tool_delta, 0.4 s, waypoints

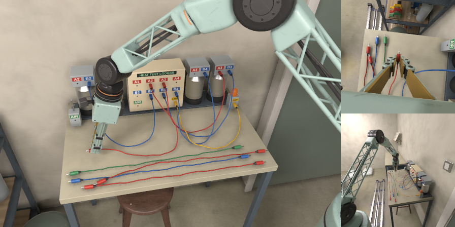R -248 781 748, -28 96 -6, -19 0 98, 12. Base. Camera 847, 2 63 77, 100 -4 0

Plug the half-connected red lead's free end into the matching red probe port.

R534538446485499551488 B500500500
